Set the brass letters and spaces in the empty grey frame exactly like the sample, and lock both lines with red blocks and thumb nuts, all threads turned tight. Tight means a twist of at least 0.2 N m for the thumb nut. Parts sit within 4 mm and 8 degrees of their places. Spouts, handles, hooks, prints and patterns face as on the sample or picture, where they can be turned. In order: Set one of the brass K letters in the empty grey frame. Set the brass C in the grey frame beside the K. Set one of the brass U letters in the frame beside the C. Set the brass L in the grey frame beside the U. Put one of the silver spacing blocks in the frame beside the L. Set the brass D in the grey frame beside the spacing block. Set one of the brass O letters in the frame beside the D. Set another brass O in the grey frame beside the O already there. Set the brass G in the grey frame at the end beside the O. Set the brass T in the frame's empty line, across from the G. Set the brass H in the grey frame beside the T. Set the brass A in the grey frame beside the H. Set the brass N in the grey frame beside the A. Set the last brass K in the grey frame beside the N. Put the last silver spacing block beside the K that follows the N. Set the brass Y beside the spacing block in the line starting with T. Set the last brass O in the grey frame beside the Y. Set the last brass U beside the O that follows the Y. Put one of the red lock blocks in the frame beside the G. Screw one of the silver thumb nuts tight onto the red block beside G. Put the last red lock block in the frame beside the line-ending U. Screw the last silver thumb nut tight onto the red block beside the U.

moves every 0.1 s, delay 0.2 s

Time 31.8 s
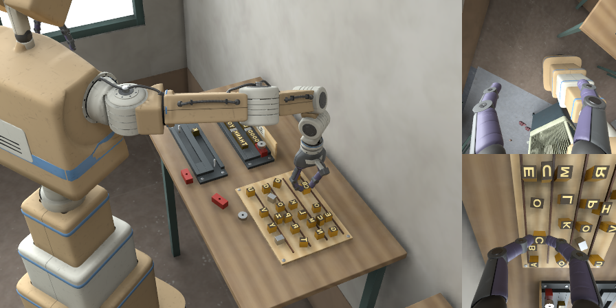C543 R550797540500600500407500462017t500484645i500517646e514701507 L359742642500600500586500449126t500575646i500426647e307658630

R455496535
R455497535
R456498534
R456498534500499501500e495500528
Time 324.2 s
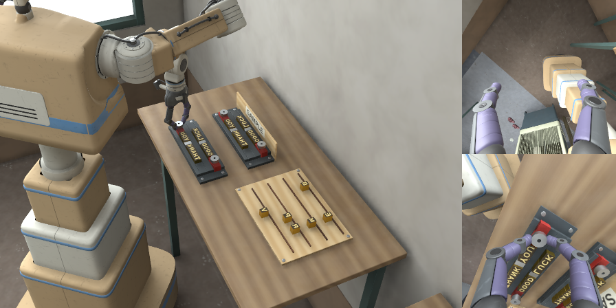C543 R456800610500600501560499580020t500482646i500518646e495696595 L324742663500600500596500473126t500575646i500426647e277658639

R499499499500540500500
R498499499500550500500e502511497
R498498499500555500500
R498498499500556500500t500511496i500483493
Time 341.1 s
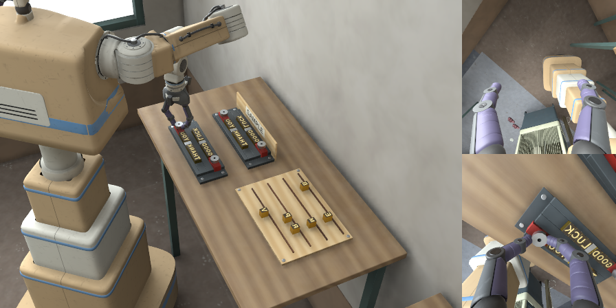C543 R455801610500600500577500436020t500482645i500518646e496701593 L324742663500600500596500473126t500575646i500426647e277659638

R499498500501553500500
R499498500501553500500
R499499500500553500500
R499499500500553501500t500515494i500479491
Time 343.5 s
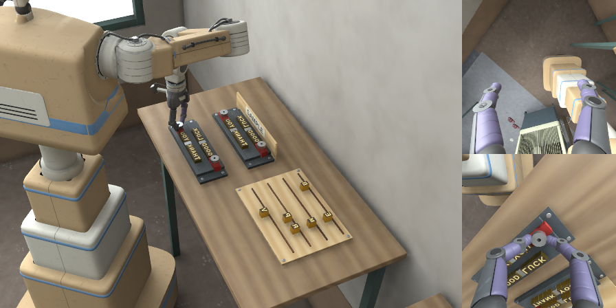C543 R456801610500600501537500593020t500481646i500518646e499708588 L324742663500600500596500473126t500575646i500426647e277659639

hold
hold
R500498500501498500500t500510496i500487495
R500497500501494500500t500504499i500495499
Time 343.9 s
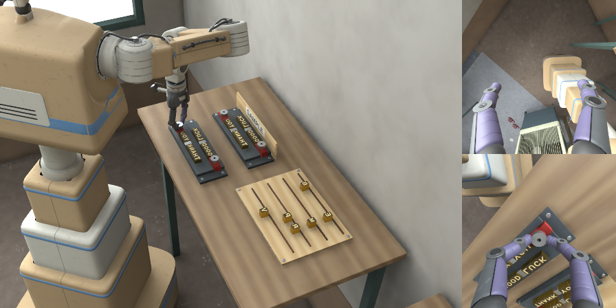C543 R456801610500600500537500593020t500481646i500518646e499708588 L324742663500600500596500473126t500575646i500426647e277659639

R500497500500487500500t500499500i500501500
R500498500500478500500t500497500i500503500
R499498500500464500500t500497500i500504500
R499498500500453500500
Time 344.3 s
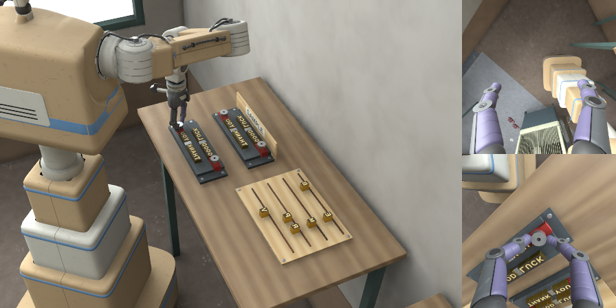C543 R456800610500600500520500598025t500478646i500519646e499708588 L324742663500600500596500473126t500575646i500426647e277659639

R499499499500448499500t500498500i500502500e499495504
R500499499501446499500i500502500
R500499500500447500500
R499499500500448500500
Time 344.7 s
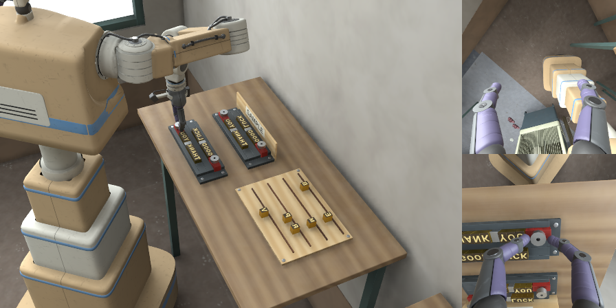C543 R456800610500600501449499586031t500476646i500523646e499707589 L324742663500600500596500473126t500575646i500426647e277659638

R499499499500448500500e497495504
R499499499500447500500
R499499499500447500500i500501501
R498498499500446500500
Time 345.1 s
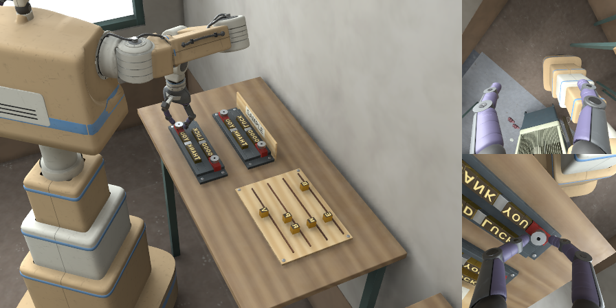C543 R456800611500600500403500526032t500475646i500524646e498705590 L324742663500600500596500473126t500575646i500426647e277659639

R498498499501447500500i500501500e497495504
R499499498501448500500
R499499498501446499500
R499499498500446499500
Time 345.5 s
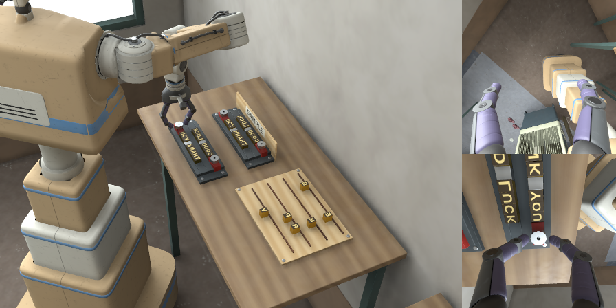C543 R455800611499600501414500450033t500475646i500525647e498703591 L324742663500600500596500473126t500575646i500426647e277659638

R499499499500447500500e497494504
R500499499500448500500
R500498499501448500500
R500499497500447500500
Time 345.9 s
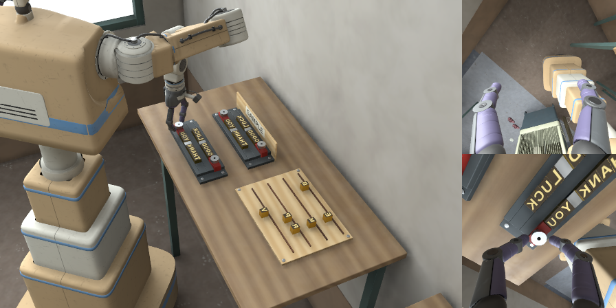C543 R455800610500600500475500403033t500475646i500525646e497701592 L324742663500600500596500473126t500575646i500426647e277659638

R500499498500447499500
R500498498501446499500
R500498498501447500500e499495501
R501499498500447500500
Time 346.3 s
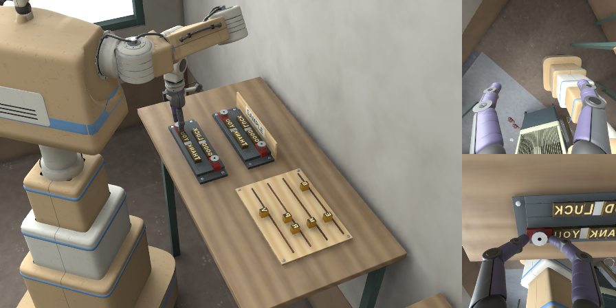C543 R455800610500600501551500414033t500475646i500525646e496700593 L324742663500600500596500473126t500575646i500426647e277659638

R501499499500447500500
R500499499500447500500e498494503
R500499499500446500500e500497501
R501499499500447500500e502502498
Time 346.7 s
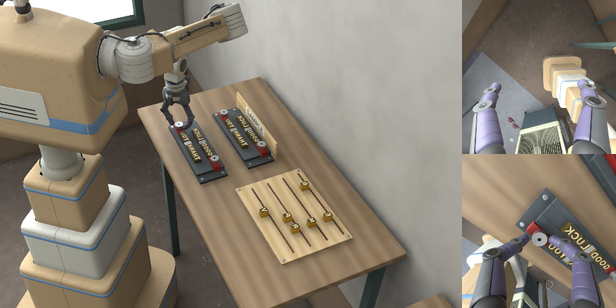C543 R456800610500600501597500476033t500475646i500525646e496698593 L324742663500600500596500473126t500575646i500426647e277659639

R501499499500447500500
R501499499500450500500
R500498499501459500500
R500498499501471500500
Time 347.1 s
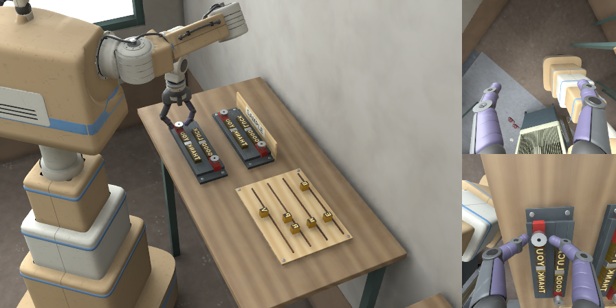C543 R456800610500600500586500550033t500475646i500525646e496698593 L324742663500600500596500473126t500575646i500426647e277659638

R500499499500476500500
R499499499500478500500e492487509
R499499499500481500500e484473516
R501498499500489500500e485479513
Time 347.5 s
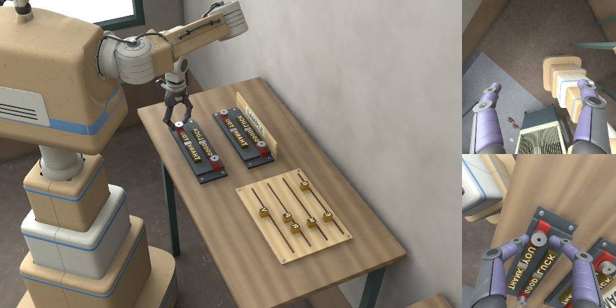C543 R456800610499600501561500579033t500475646i500525646e495696594 L324742663500600500596500473126t500575646i500426647e277659638

R501498500
R500499499500500500500
hold
hold
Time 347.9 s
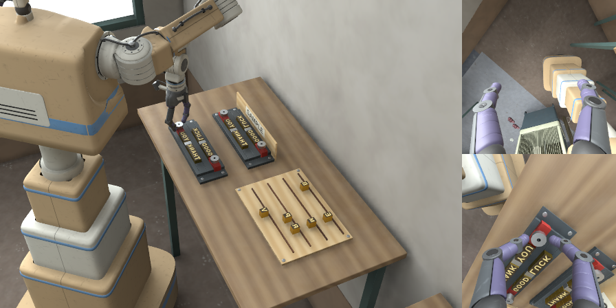C543 R456800610500600501553500585033t500475646i500525646e492690597 L324742663500600500596500473126t500575646i500426647e277659638

Rt500506500i500495500
R500500499
Rt500505500i500495500
R500500499500502500500i500499500
R500499499500512500500t500506498i500493498e504506497
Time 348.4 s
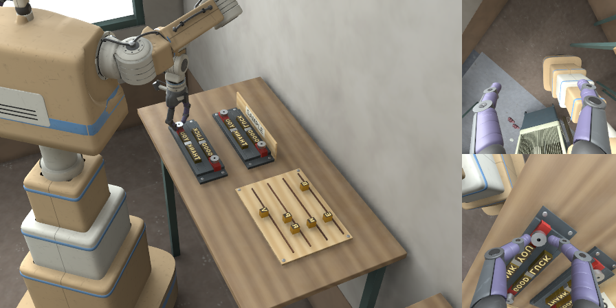C543 R456801610500600500553500585025t500480646i500521646e491690597 L324742663500600500596500473126t500575646i500426647e277659638

R499499499500524500500t500511495i500486494e508514494
R499499499500537500500t500514494i500482492e513524488
R499499499501547500500t500512495i500484493
R499498499501552500500t500513495i500481493
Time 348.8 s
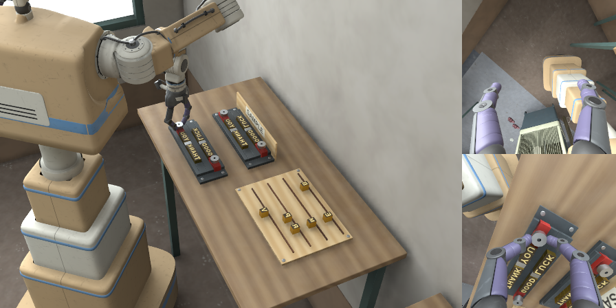C543 R456801610500600500572500569020t500482646i500519646e495696594 L324742663500600500596500473126t500575646i500426647e277658639

R499498499500554500500t500516493i500478491
R499499499500553500500i500477490
R499498499500552500500t500517493i500476490
R499498499500553500500i500477490
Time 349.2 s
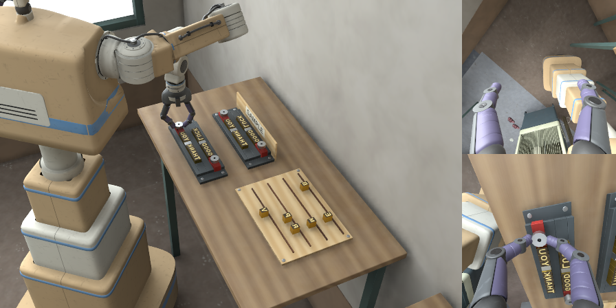C543 R456801610500600500600500500019t500482645i500518645e496700593 L324742663500600500596500473126t500575646i500426647e277659638

R499499499500553500500e499502501
R499498500500554500500
R499498500500553500500
R499499500500554500500t500515494i500478491
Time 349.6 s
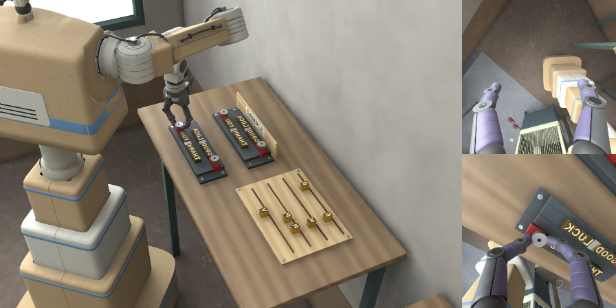C543 R455801610500600501572500430019t500483645i500518645e497701592 L324742663500600500596500473126t500575646i500426647e277659638

R499498500500553500500
R499498500500552501500e500502499
R499499500500552501500
R499498500500554500500
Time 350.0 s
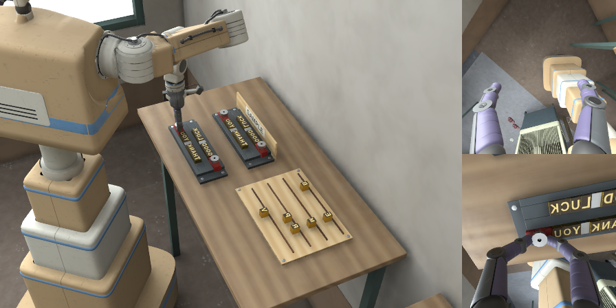C543 R455801610500600500501500400019t500483645i500519646e497703591 L324742663500600500596500473126t500575646i500426647e277659639

R499498500500554500500
R499499500500553500500e500500501
R499498500500554500500i500479492
R499498500500554500500t500514495
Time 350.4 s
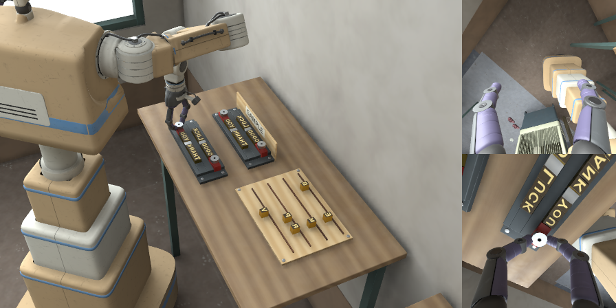C543 R456801610500600500430500428019t500483645i500518646e498705591 L324742663500600500596500473126t500575646i500426647e277659639

R500498500500554500500e501501499
R500499500500554500500i500481492
R500499500500553500500
R500498500501553501500t500513495i500483493
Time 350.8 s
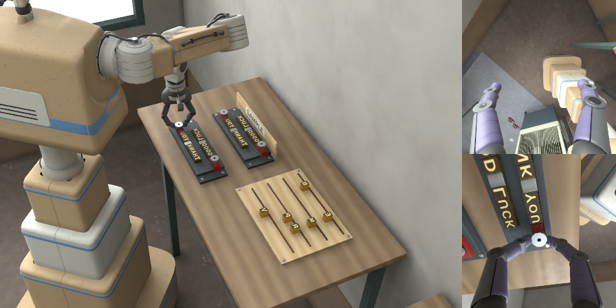C543 R456801610500600500400500499019t500482646i500518646e498705591 L324742663500600500596500473126t500575646i500426647e277659638

R500499500501553500500t500512495i500484494
R500499499500553500500e500501500
R500498499500553500500i500485494
R500499499500553500500
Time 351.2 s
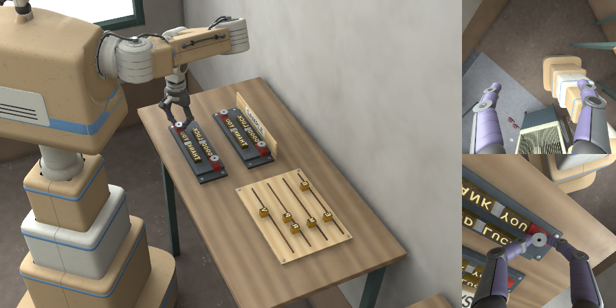C543 R456801610500600500429500570020t500482646i500518646e498707589 L324742663500600500596500473126t500575646i500426647e277659639

R500499499500554500500i500484494
R500498499501553500500
R500499499501550500500
R500499499500531500500e500500500
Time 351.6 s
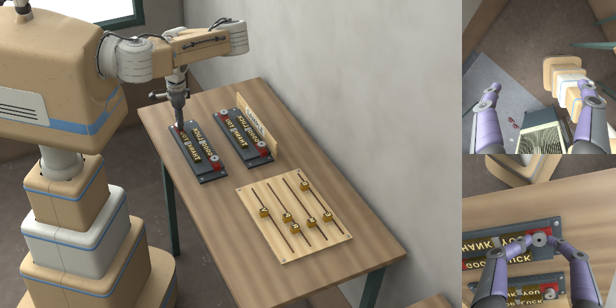C543 R456801610500600500499500600020t500482646i500518646e499709588 L324742663500600500596500473126t500575646i500426647e277659639

R500498499500512500500
Rt500514495i500483493
hold
Rt500510496i500487495
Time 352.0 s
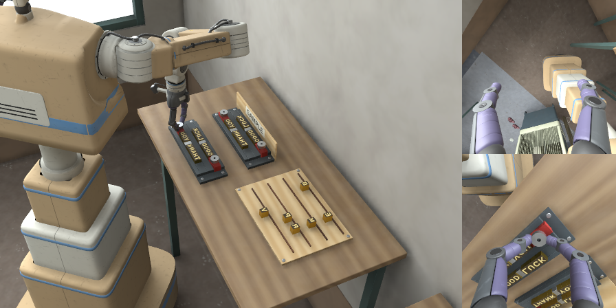C543 R456801610500600500536500593020t500482646i500518646e499709588 L324742663500600500596500473126t500575646i500426647e277659639

R500497500500498500500t500503499i500495499
R500496500500495500500t500499500i500501500
R500497499500487500500t500497500i500503500
R500498499500478500500t500497500i500505500
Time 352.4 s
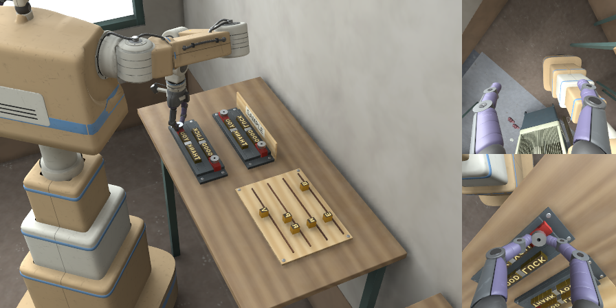C543 R456800610500600500533500594022t500480646i500518646e499709588 L324742663500600500596500473126t500575646i500426647e277659639

R500498499500464500500
R499499500500452500500i500502500
R499499500501446500500t500498500i500501500e499494503
R499499500501444500500i500501500
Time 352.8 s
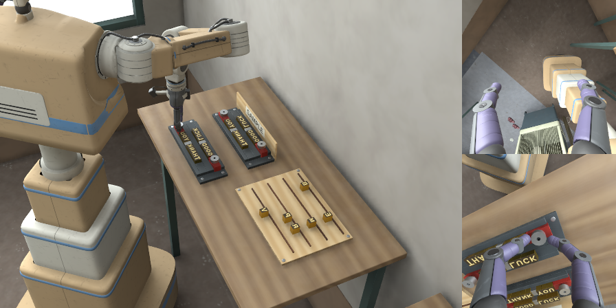C543 R456800610500600500484500599029t500477646i500523646e499708588 L324742663500600500596500473126t500575646i500426647e277659639

R499498499500445500500
R499498500500444499500
R499499500500445499500
R499499499500445500500i500501501e497495504
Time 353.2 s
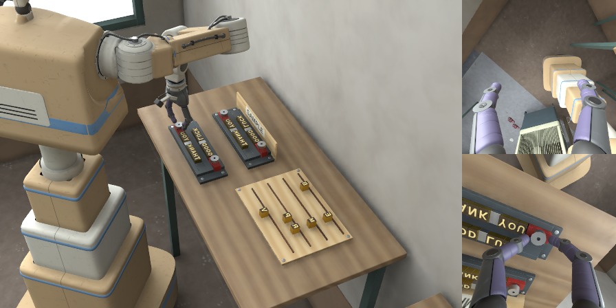C543 R456800611500600501416500555032t500475646i500524646e498706589 L324742663500600500596500473126t500575646i500426647e277659638

R499499499500444500500
R499499499500444500500
R498499498500444500500
R499499498500445500500e497495504
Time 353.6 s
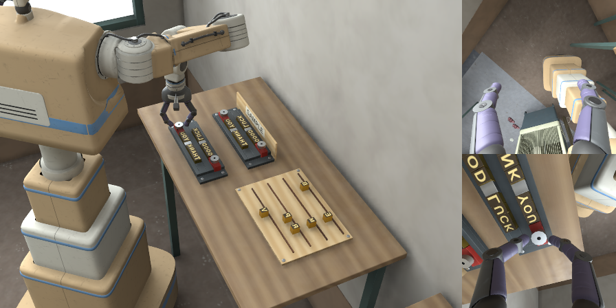C543 R456800611500600500403500477033t500475646i500525647e498705591 L324742663500600500596500473126t500575646i500426647e277659638

R499499498501445500500
R499498499501445500500
R499498498500444499500
R500499498500444499500e498494504
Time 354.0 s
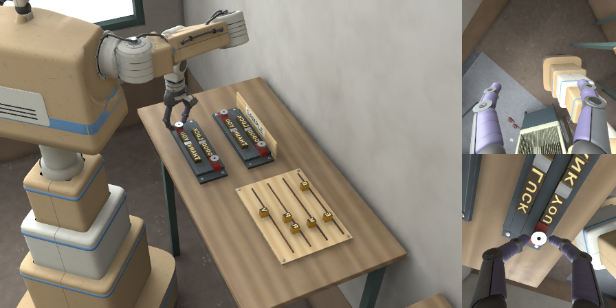C543 R455800610499600501451500413033t500475646i500525647e497703591 L324742663500600500596500473126t500575646i500426647e277659638

R500499498500445500500
R500499499500448500500
R500499498500467500500
R500498499501487500500
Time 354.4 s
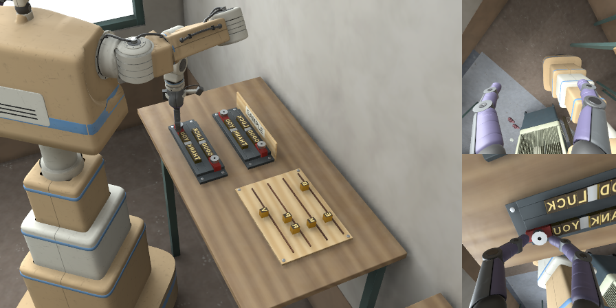C543 R455800610500600500528500404033t500475646i500525647e496701593 L324742663500600500596500473126t500575646i500426647e277659638

hold
R500499499
hold
hold
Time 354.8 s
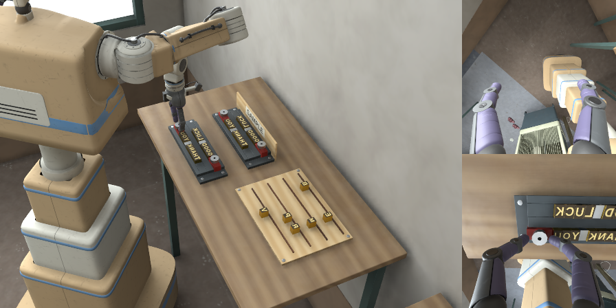C543 R455800610500600501538501408033t500475646i500525647e497701592 L324742663500600500596500473126t500575646i500426647e277659638

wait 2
R500500499499500500500t500506500i500489500
R501501499
Rt500506500i500494500
Rt500501500i500497499
Rt500511496i500483493
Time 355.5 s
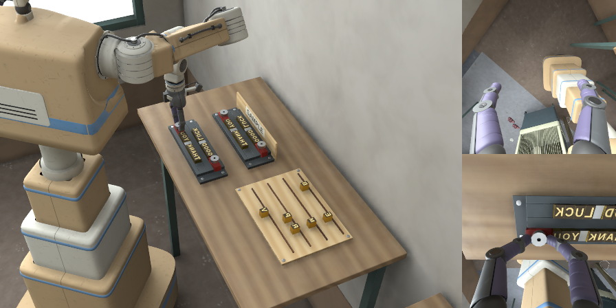C543 R456801610500600500538500408022t500480647i500519648e497701592 L324742663500600500596500473126t500575646i500426647e277659638

R500499499500502500500t500520491i500469485
R500499500500512500500t500527486i500460476
R500499500500524499500i500461477
R500499500500536499500
R500498500501546500500e500502499
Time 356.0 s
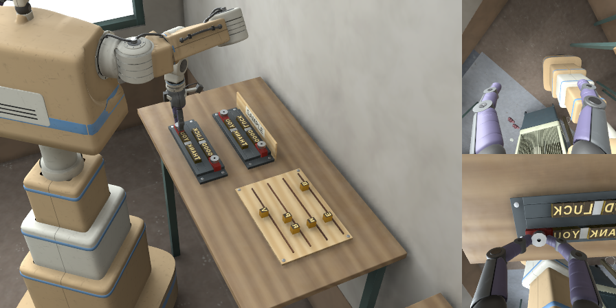C543 R456801610500600499521499402018t500482645i500517647e497702592 L324742663500600500596500473126t500575646i500426647e277659638

R501498500501551500500t500525488
R501498500500552500500
R501498500500551500500
R501499500500552499500e500503500
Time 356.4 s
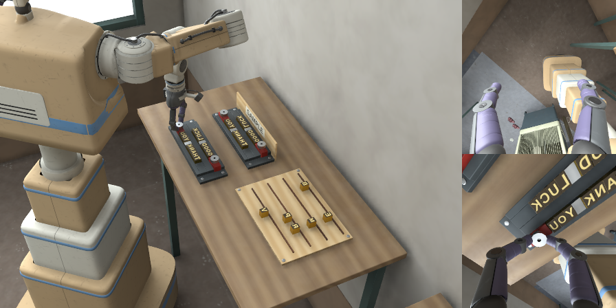C543 R456801610500600500452500412018t500483645i500517647e497704591 L324742663500600500596500473126t500575646i500426647e277659638

R501498500500553499500
R501498500500552500500
R502499500501552500500
R502498500501552499500e500500500
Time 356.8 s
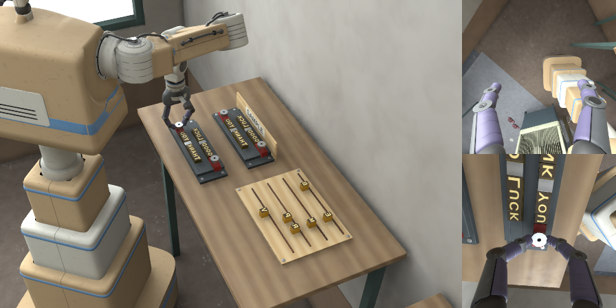C543 R456801610500600499405500470018t500483645i500517647e498705591 L324742663500600500596500473126t500575646i500426647e277659638

R502498500500552499500
R502498500500549500500
R502498500500531500500
R501498500500512499500
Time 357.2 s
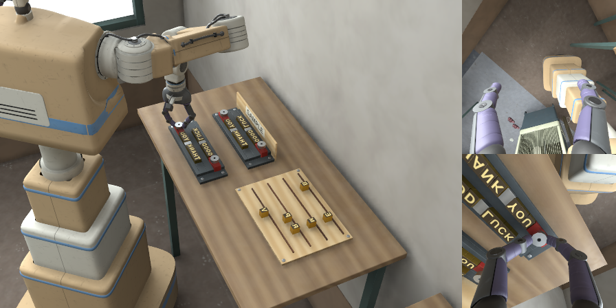C543 R456801610500600500409500542019t500482645i500518647e498706590 L323742663500600500596500473126t500575646i500426647e277659639

R501498500
hold
R501498500500502500500
R502498500500512500500
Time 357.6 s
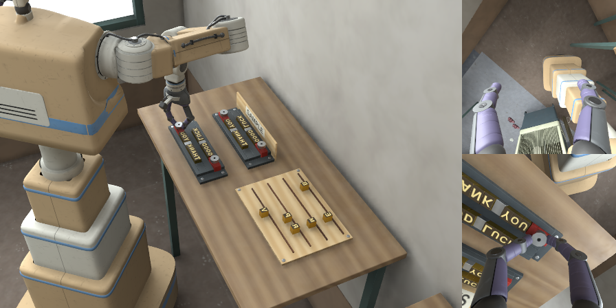C543 R456801610500600500414501551019t500482645i500517647e498707590 L324742663500600500596500473126t500575646i500426647e277659639

R502498500501522500500
R502498499501522499500
R501499499500517500500
R499498497499509500500
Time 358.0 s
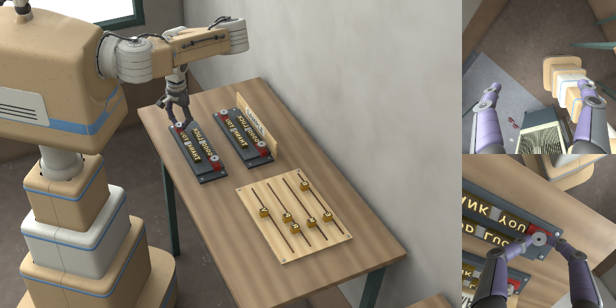C543 R457801611500600501429500570017t500483645i500516646e499707589 L324742663500600500596500473126t500575646i500426647e277659639

hold
hold
R498497497500498500500t500519491i500471485
R498496497500495500500t500507498i500489497
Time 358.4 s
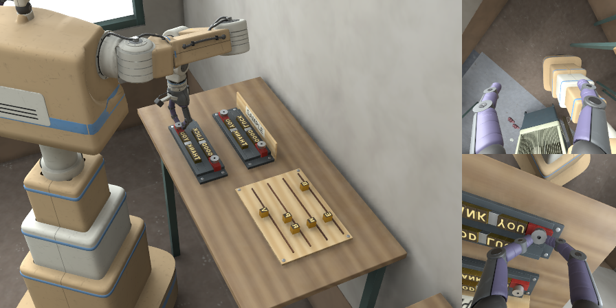C543 R457801611500600500435500576016t500483645i500516646e499708589 L324742663500600500596500473126t500575646i500426647e277659638

R498496497500487500500t500499500i500501500
R498496497499481500500t500497500i500503500
R498497498499483500500t500495499i500504499
R499498498500490500500t500493500i500506499
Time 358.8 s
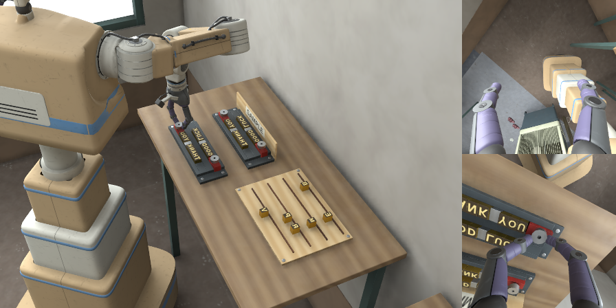C543 R457800611501600500424500565022t500481646i500519647e499707589 L324742663500600500596500473126t500575646i500426647e277659638

Rt500496500i500505499
hold
Ri500501500
R499499499
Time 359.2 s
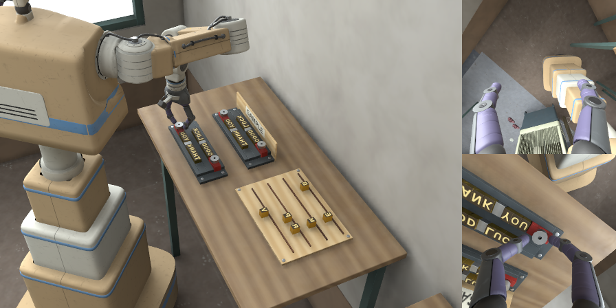C543 R457800610501600500418500558033t500475646i500525646e499707589 L324742663500600500596500473126t500575646i500426647e277659638

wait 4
R499500498500500501500t500511500i500489500
R498502498
R498501498t500502500i500496499
Rt500509496i500485494
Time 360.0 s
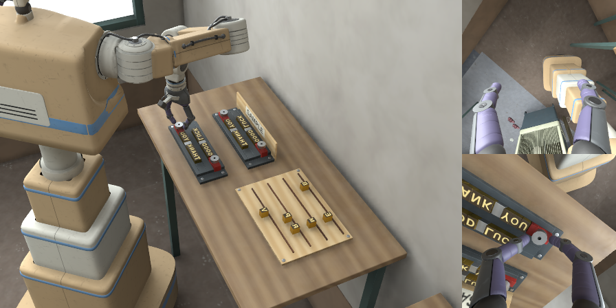C543 R456800610500600500418500558023t500481646i500521647e499707589 L324742663500600500596500473126t500575646i500426647e277659638

Rt500519491i500471486
R499499498499502500500t500525487i500465481
R500499498499511500500e499498502
R500499498500521500500t500526488i500465481
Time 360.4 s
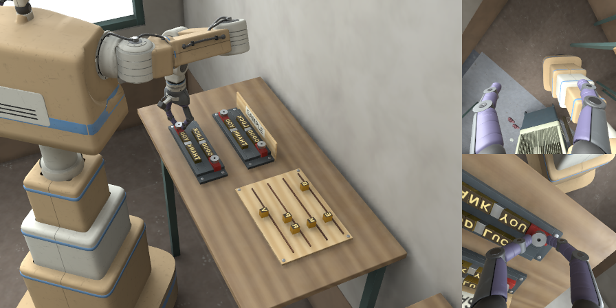C543 R456801610500600500419500558020t500482645i500518646e498708589 L324742663500600500596500473126t500575646i500426647e277659638

R499498498500522500500t500525488
R499499498500517500500
R497499497500510500500
hold
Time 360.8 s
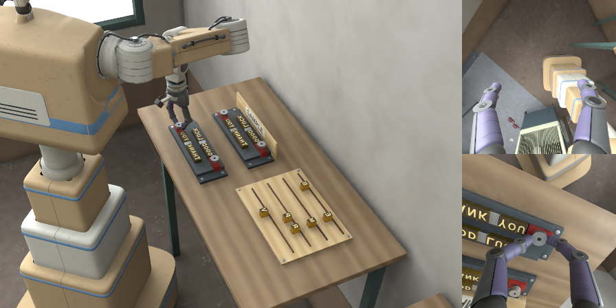C543 R457801610500600500436500576018t500483645i500517646e499708589 L324742663500600500596500473126t500575646i500426647e277659638

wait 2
Rt500513495i500481492
R496498497t500499500i500499500
Rt500498500i500502500
Rt500496500i500503500
